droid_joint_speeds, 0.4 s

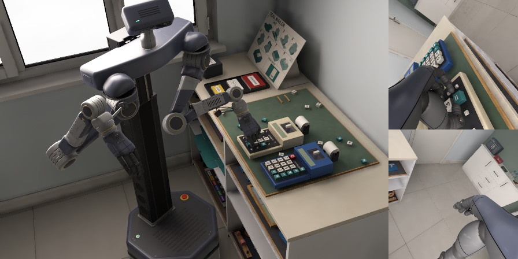R joints 104 69 -37 129 94 -109 15, 276 -365 319, 1 0 -100, 100 1 1, 96, tips 15 -12 123, 21 106 124, 4 106 125, -13 107 122, -28 104 102. L joints -71 48 124 128 0 -87 -98, 356 238 54, 10 18 -98, -89 46 0, 13, tips 18 -27 107, 19 -64 109, 7 -45 63, -10 -42 56, -22 -41 51. Torso joints 591. Base. Camera 1314 -1035 1406, -56 55 -62, 73 68 -7

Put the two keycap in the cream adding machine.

[0.00, 0.00, -0.01, 0.00, -0.01, 0.00, 0.00, 0.00, 0.000, 0.000, 0.000, 0.000, 0.000, 0.000, 0.000, 0.000, 0.000, 0.000, 0.000, 0.000, 0.000, 0.000, 0.000, 0.65, -0.07, -0.50, 0.01, -0.25, -0.18, 0.41, 0.78, -0.002, 0.008, -0.003, -0.004, -0.012, -0.003, 0.000, 0.003, 0.023, 0.001, 0.004, 0.014, -0.002, 0.001, 0.009, 0.002, 0.000, 0.000, 0.000]
